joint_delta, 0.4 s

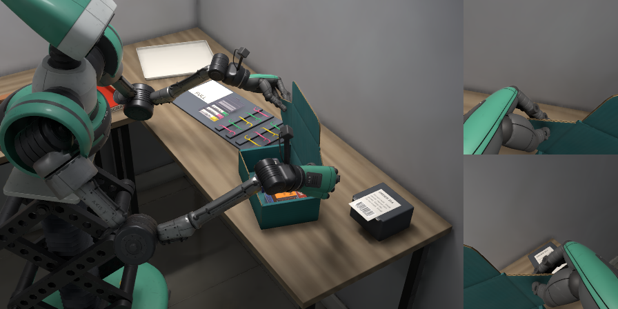R joints 47 19 -15 86 48 -59 48, 681 -107 196, 19 80 -57, 97 -23 0, 0, tips 14 38 124, 23 50 125, 6 53 126, -10 42 56, -22 42 51. L joints 25 24 -9 120 13 -68 87, 604 194 196, 58 -59 -56, -70 -71 2, 0, tips 15 -38 124, 24 -50 126, 7 -54 125, -10 -42 56, -22 -42 51. Torso joints 224. Base. Camera 476 -1253 1120, -1 80 -61, 100 2 0

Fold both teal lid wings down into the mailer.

R422461489638218476755500t502511496i499496498m499491495r500500500l500500499 L497413431527243394636500t502488496i498505498m499505497r500500500l500500500 B500500500
